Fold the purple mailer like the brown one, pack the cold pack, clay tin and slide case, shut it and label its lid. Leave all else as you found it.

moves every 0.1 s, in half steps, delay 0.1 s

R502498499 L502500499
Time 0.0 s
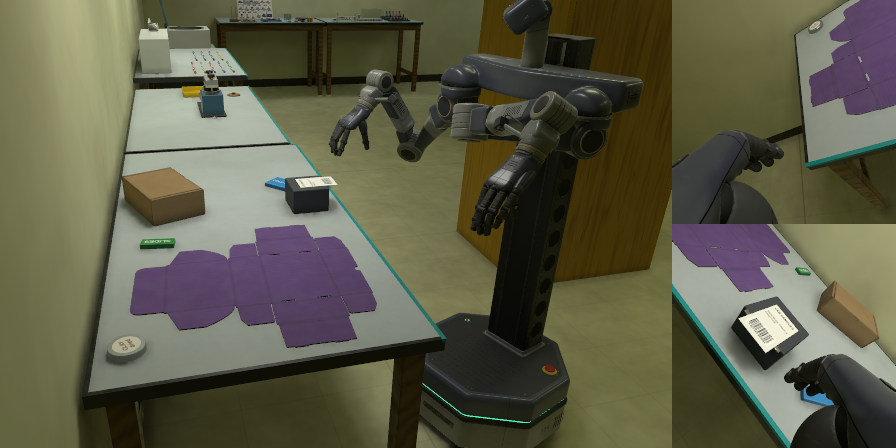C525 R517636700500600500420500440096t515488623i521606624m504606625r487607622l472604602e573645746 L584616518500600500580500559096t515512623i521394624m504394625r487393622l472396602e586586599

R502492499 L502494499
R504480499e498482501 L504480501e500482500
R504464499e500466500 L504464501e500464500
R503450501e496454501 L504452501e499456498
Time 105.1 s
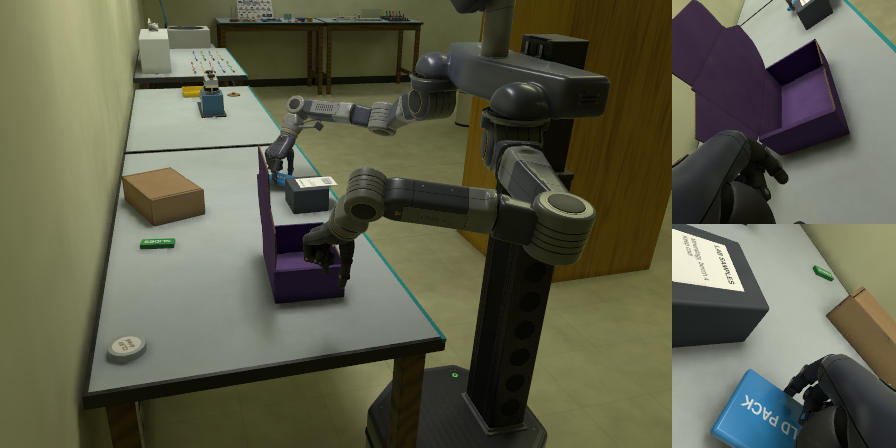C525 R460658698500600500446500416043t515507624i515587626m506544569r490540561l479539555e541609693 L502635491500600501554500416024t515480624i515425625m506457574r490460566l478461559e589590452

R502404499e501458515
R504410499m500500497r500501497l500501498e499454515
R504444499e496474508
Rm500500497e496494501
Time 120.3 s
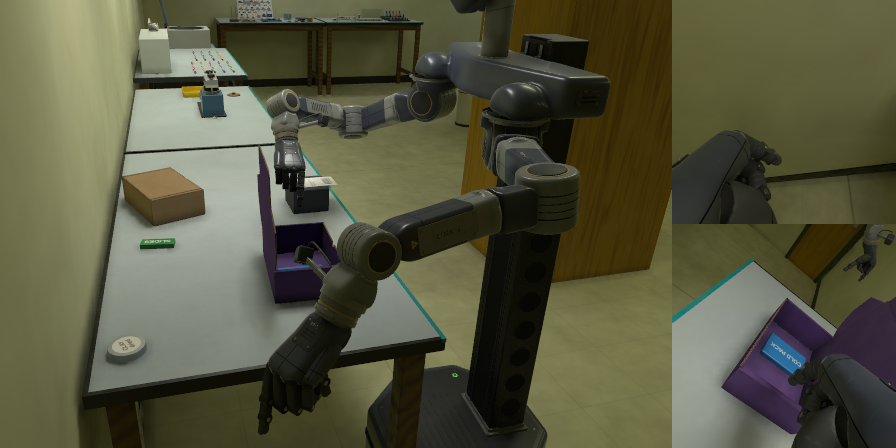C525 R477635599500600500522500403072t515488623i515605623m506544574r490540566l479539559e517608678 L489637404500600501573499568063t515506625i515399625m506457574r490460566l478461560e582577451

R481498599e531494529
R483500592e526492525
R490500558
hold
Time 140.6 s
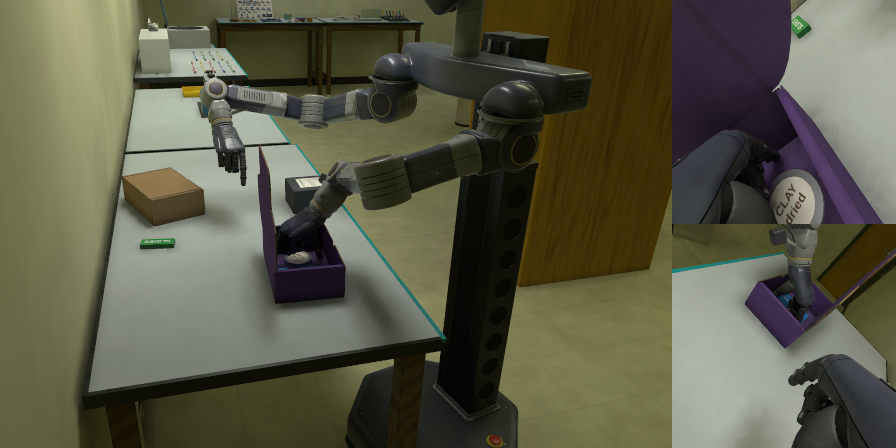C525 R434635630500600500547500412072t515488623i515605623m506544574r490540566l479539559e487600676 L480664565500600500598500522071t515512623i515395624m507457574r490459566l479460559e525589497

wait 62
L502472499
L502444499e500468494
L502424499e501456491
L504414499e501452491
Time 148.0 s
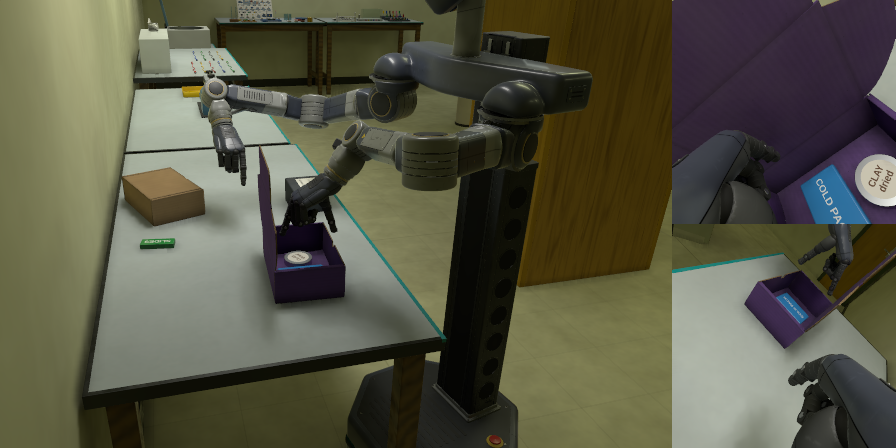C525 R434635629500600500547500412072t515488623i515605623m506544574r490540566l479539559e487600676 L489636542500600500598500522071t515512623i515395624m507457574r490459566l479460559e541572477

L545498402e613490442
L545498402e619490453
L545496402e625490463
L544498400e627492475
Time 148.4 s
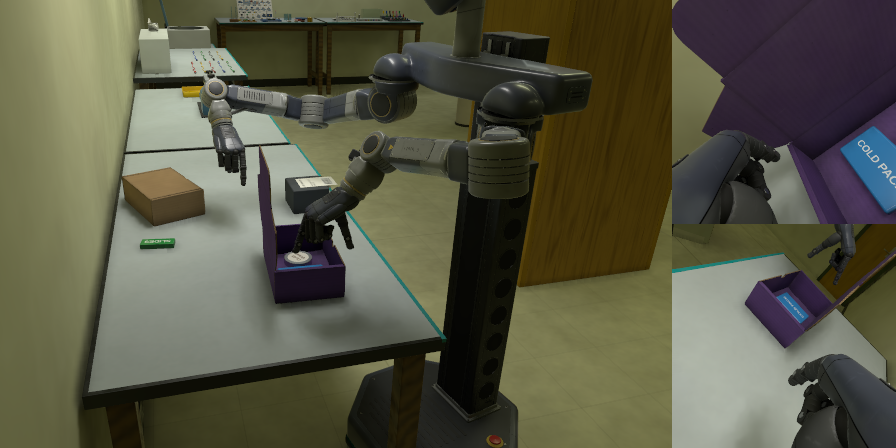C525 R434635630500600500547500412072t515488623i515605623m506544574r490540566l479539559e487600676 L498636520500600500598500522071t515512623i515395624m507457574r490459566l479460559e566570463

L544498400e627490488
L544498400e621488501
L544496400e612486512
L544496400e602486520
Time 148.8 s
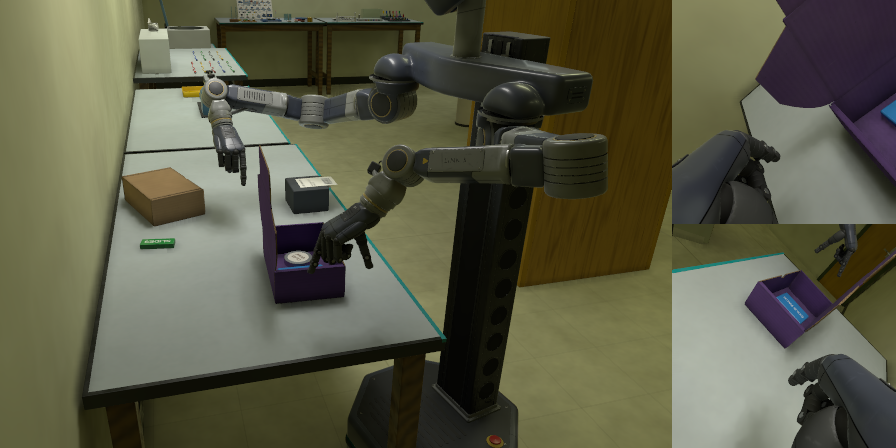C525 R434635630500600500547500412072t515488623i515605623m506544574r490540566l479539559e487600676 L507635498500600500598500522071t515512623i515395624m507457574r490459566l479460559e594567460

L544498400
L540498408
L525498445
L509500482
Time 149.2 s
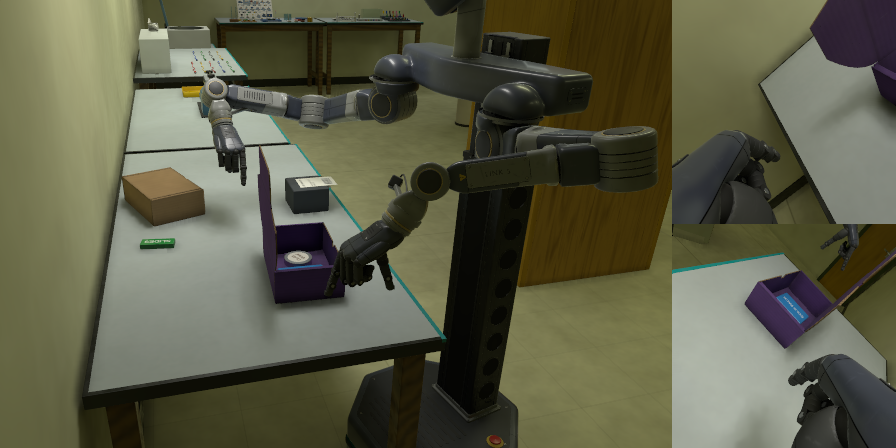C525 R434635630500600500547500412072t515488623i515605623m506544574r490540566l479539559e487600676 L515635478500600500597500522071t515512623i515395624m507457574r490459566l479460559e614566465

hold
L501500502
L503498501
B500501499
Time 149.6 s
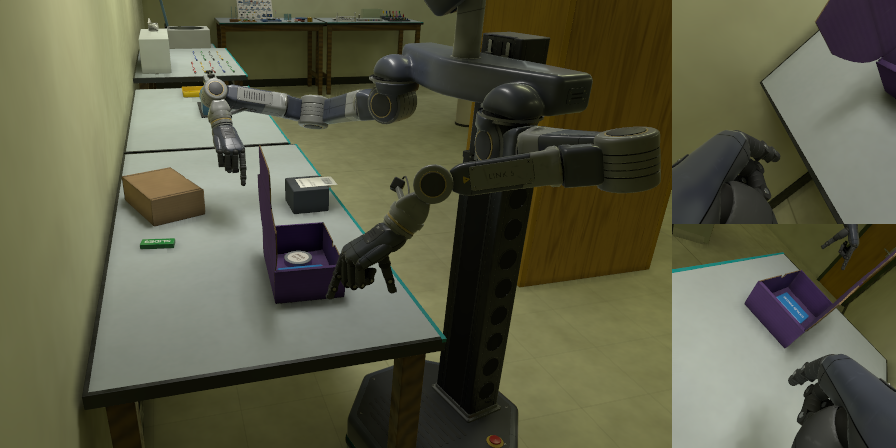C525 R434635630500600500547500412072t515488623i515605623m506544574r490540566l479539559e487600676 L515635477500600500598500522071t515512623i515395624m507457574r490459566l479460559e616566465

B498505497
B498507496
hold
hold
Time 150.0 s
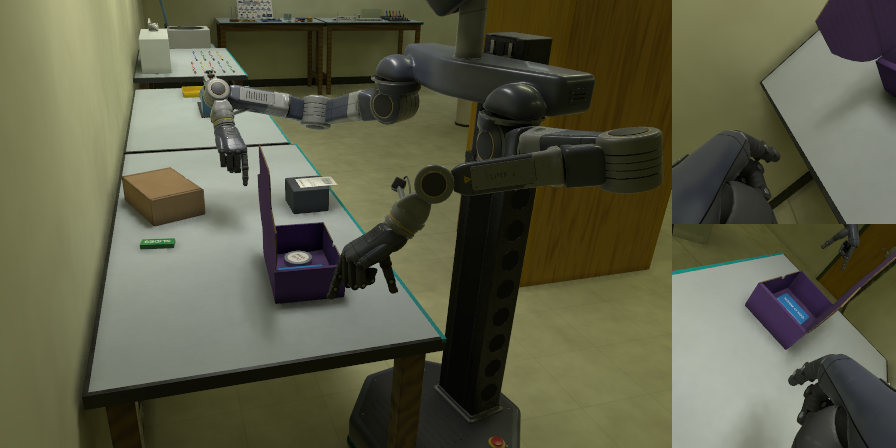C525 R435635630500600500546500411072t515488623i515605623m506544574r490540566l479539559e489600676 L515635477500600500598500521071t515512623i515395624m507457574r490459566l479460559e616566464

hold
hold
hold
hold
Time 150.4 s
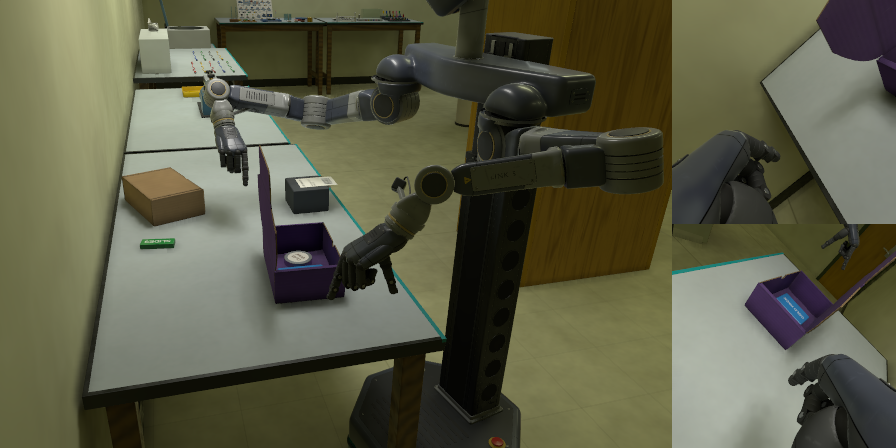C525 R435635629500600500546500411072t515488623i515605623m506544574r490540566l479539559e489600676 L515635477500600500598500521071t515512623i515395624m507457574r490459566l479460559e616566463

hold
hold
hold
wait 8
R476500474500530500500
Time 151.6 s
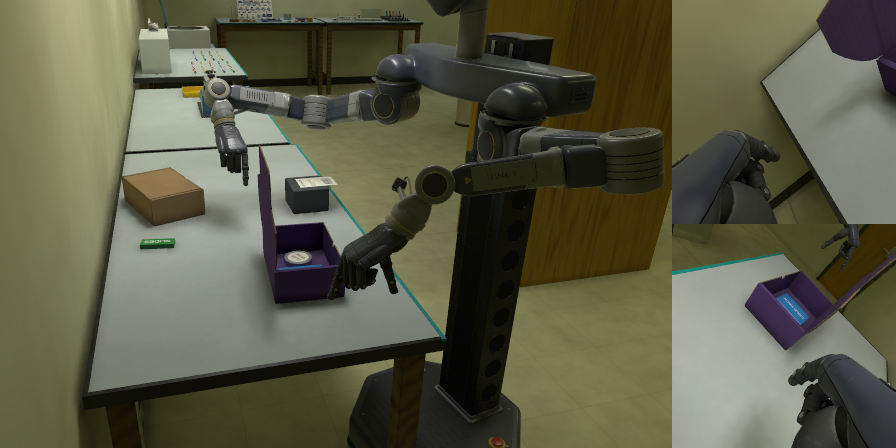C525 R436635629500600500546500411072t515488623i515605623m506544574r490540566l479539559e489600676 L516635476500600500598500521071t515512623i515395624m507457574r490459566l479460559e616566464

R451500449500560500500
R441500440500572500500e494508489
R439500440500574500500e495506491
R440500442501574502500e492506488
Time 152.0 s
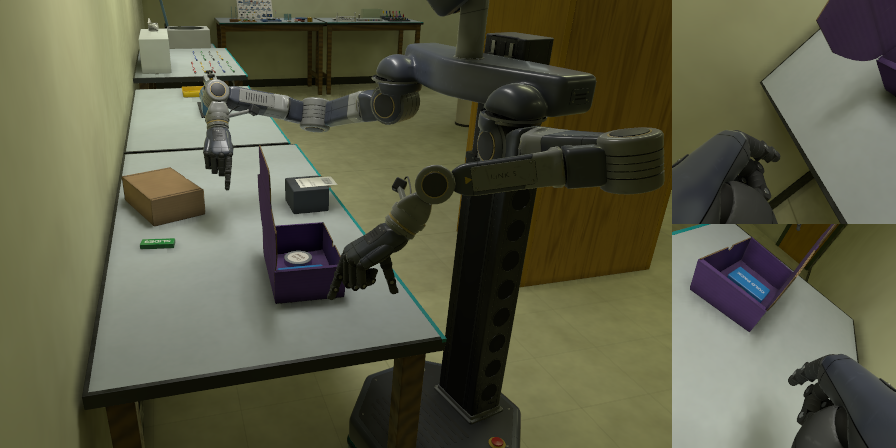C525 R427635621500600500512500401072t515488623i515605623m506544574r490540566l479539559e488602674 L516635476500600500598500521071t515512623i515395624m507457574r490459566l479460559e616566463

R442500442499572503500e488504485
R441500440499572503500e485498482
R441500440499574503500e477490476
R441498438499574503500e471480470
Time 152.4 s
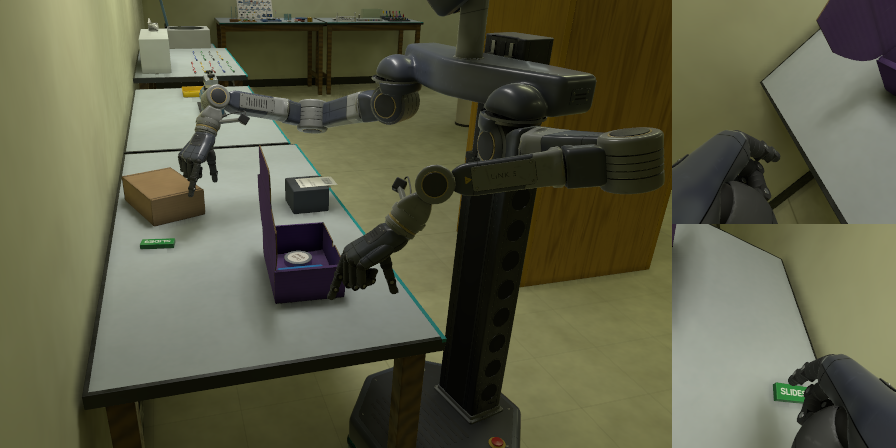C525 R413636608501600500459501409072t515488623i515605623m506544574r490540566l479539559e486602671 L516635476500600500598500521071t515512623i515395624m507457574r490459566l479460559e616566463

R441498440501572502500
R441500440501572502500
R439500440499574503500
R439500440499574503500
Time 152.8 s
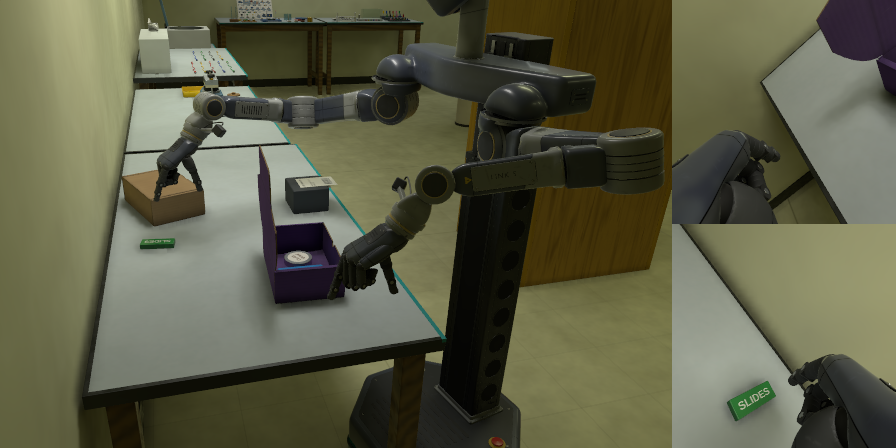C525 R400636596501600500418501443072t515488623i515605623m506544574r490540566l479539559e478597662 L516635476500600500598500521071t515512623i515395624m507457574r490459566l479460559e616566464

R445504445501568502500
R467530465501542502500e477492432
R489558487501516502500e497518472
R499572503e505534490
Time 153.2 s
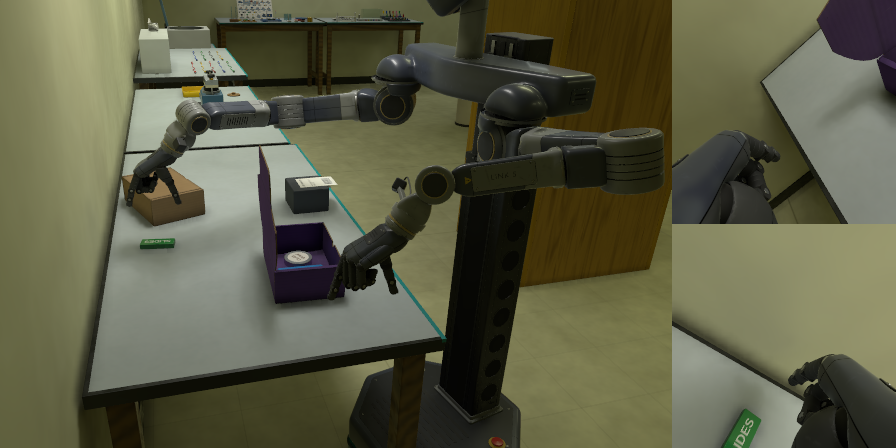C525 R389639585501600500401501485072t515488623i515605623m506544574r490540566l479539559e470593645 L516635476500600500598500521071t515512623i515395624m507457574r490459566l479460559e616566464

R501568504e506532492
R503542503
hold
hold
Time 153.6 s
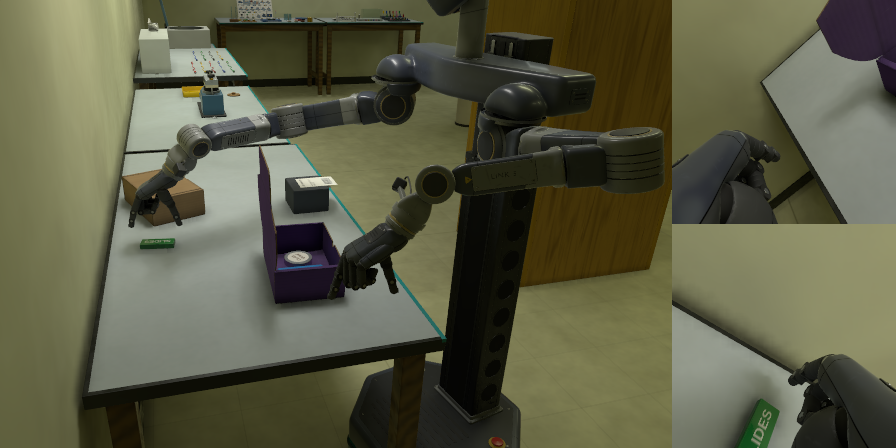C525 R388653585500600500401500486072t515488623i515605623m506544574r490540566l479539559e471599644 L516635476500600500598500521071t515512623i515395624m507457574r490459566l479460559e616566464

hold
R501498502
hold
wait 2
R501518502
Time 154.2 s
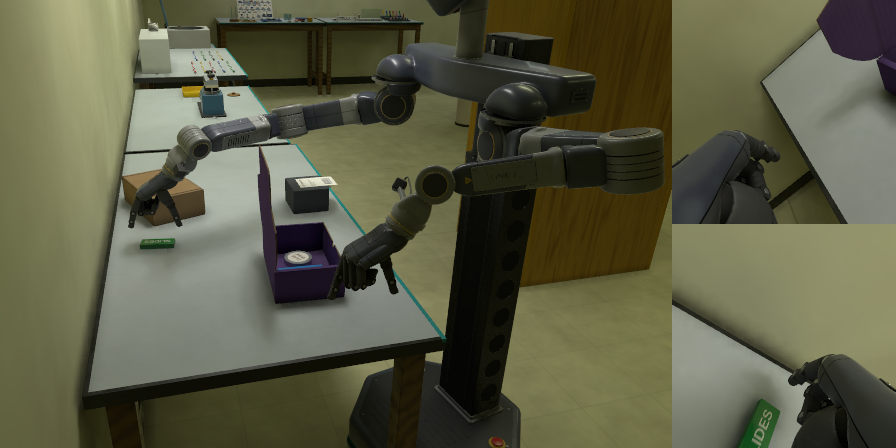C525 R388653585500600500401500486072t515488623i515605623m506544574r490540566l479539559e471599644 L516635476500600500598500521071t515512623i515395624m507457574r490459566l479460559e616566464

R499538504500502500500
R501544504
R501538502t500502501i500498501
R501534502t500501500i500500501
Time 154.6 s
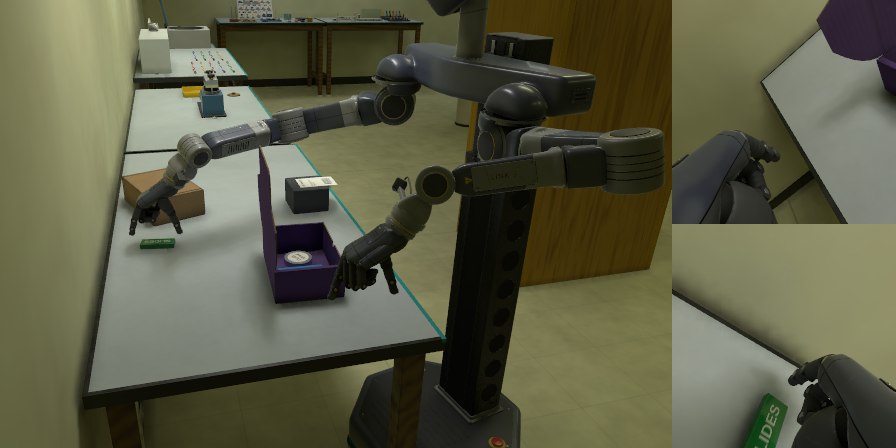C525 R388659585500600500401500487072t515488623i515605623m506544574r490540566l479539559e472602643 L516635476500600500598500521071t515512623i515395624m507457574r490459566l479460559e616566464

R501528502
R503516501
Rt500499500
hold
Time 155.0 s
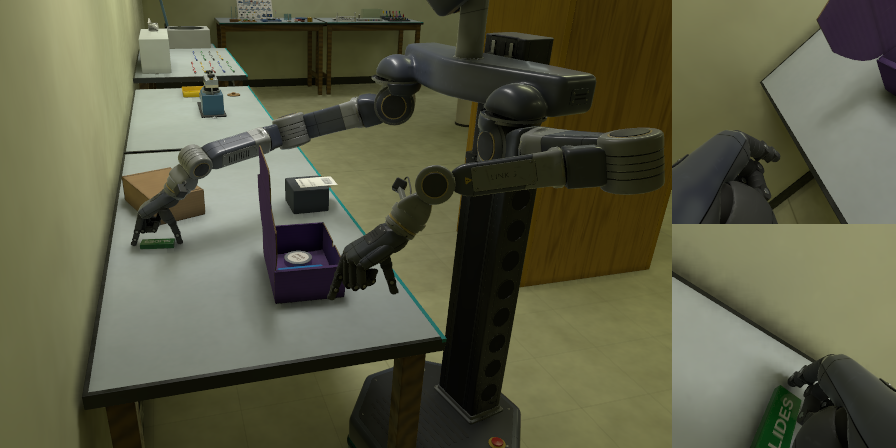C525 R388665585500600500401500487070t515489623i515604624m506544574r490540566l479539559e473606642 L516635476500600500598500521071t515512623i515395624m507457574r490459566l479460559e616566464

Rt500510501i500496501
Rt500517501i500488501
Rt500515501i500488501
Rt500506500i500494500
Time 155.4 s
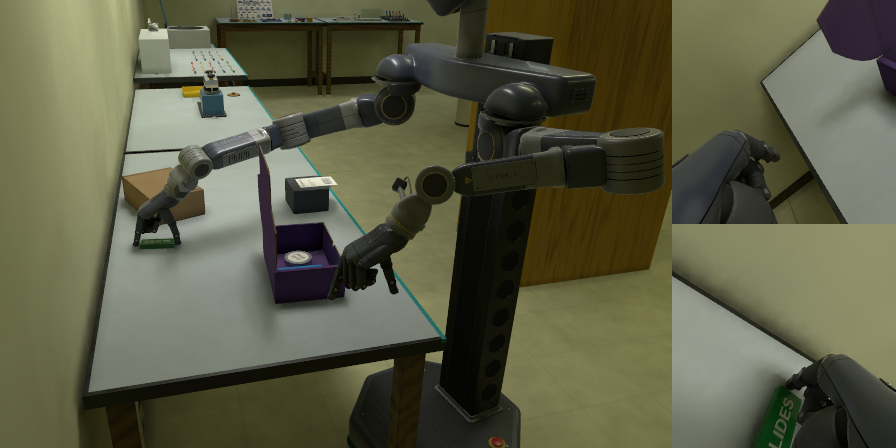C525 R388665585500600500401500487058t515497624i515598626m506544574r490540566l479539559e473606642 L516635476500600500598500521071t515512623i515395624m507457574r490459566l479460559e616566464

Rt500505501i500499501
Rt500511501i500493502m500500497r500501498l500501498
R503494501t500516501i500487503r500500497l501500497
R503476501t501514501i501485503m500500497l501500497e494484502
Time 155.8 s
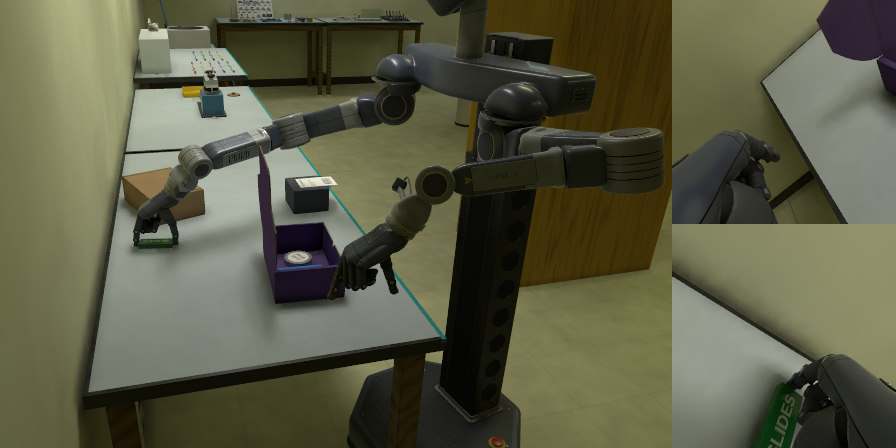C525 R388665585500600500401500487055t515501624i515597626m506544574r490540565l479539559e473605642 L516635476500600500598500521071t515512623i515395624m507457574r490459566l479460559e616566464

R501452502t501515501i501484502m500500497r500500497l501500497
R503428501t501515500m500500497r500500497
R503412501i500486501m500500497l500500498
R502404499t501517500m500500497r500500497l500500498e488454502
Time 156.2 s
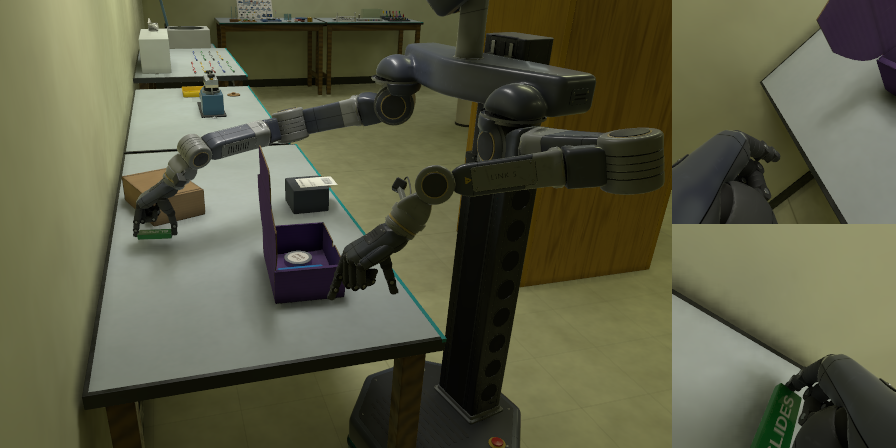C525 R388656585500600500401500487054t515500625i515595626m507544569r490540561l479539555e472601644 L516635476500600500598500521071t515512623i515395624m507457574r490459566l479460559e616566464

R502410499e490454501
R503444501t500515501m500500497r500501497l500501498
hold
hold
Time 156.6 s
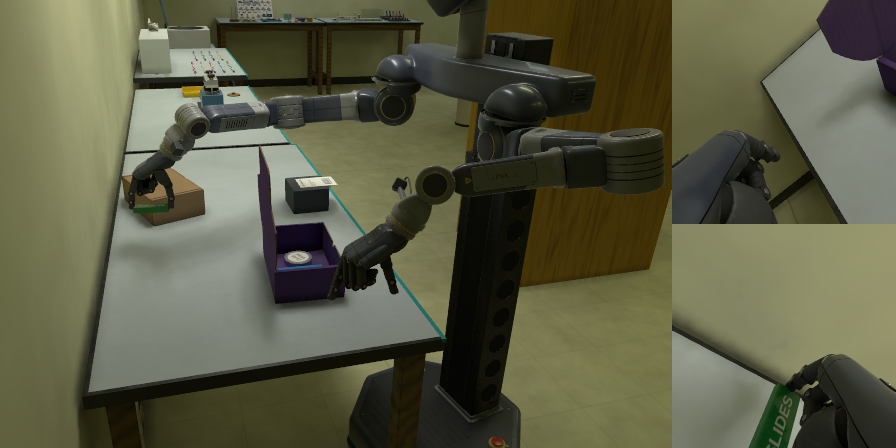C525 R388639585500600500401500487053t515502624i515596626m507544566r491540558l479540553e470593645 L516635476500600500598500521071t515512623i515395624m507457574r490459566l479460559e616566464

Ri501485502m500501498r499501499l500501499
hold
hold
R532462493500496500500r500501499l500501499 L520500472
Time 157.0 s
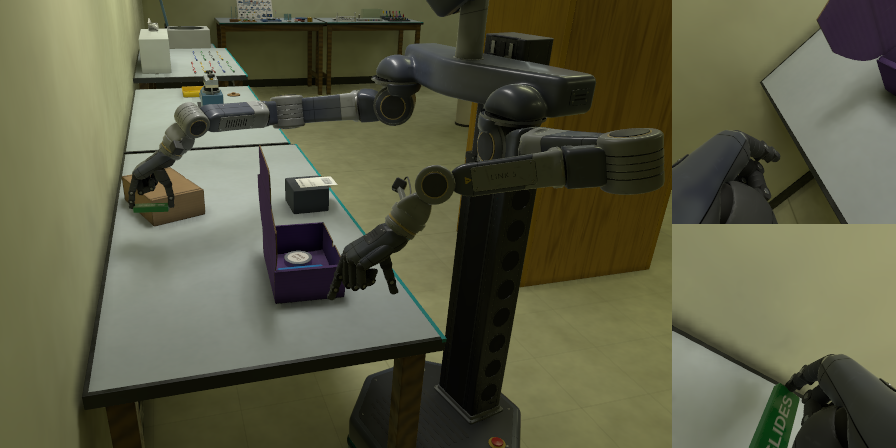C525 R388639585500600500401500487054t515501625i515596626m507545563r490541557l478541551e470593645 L516635476500600500598500521071t515512623i515395624m507457574r490459566l479460559e616566464

R562426485500492500500 L537500443
R576410482501492502500e504464530 L548498431e550510521
R576412482500492500500e504460524 L545498434e543510519
R574414483499490498500e504462518 L526498459
